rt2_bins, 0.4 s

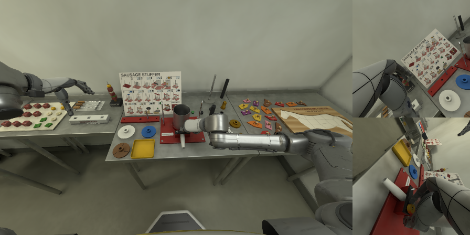R 555 -105 75, 45 -10 -89, 24 97 1, 18, tips 15 28 134, 16 78 136, 7 47 80, -11 43 71. L 554 382 314, 17 -5 -98, -95 25 -18, 104, tips 9 10 133, 25 -112 135, 6 -113 135, -11 -113 131. Base. Head -3 46. Camera 132 2 637, 69 -4 -72, -5 -100 0

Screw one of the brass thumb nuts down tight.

0 130 127 128 128 128 128 247 128 128 128 129 125 127 128 128 128 128 128 128 128 128 128 128 128 128 0 128 128 128 128 128 128 128 128 128 128 128 128 128 128 128 128 128
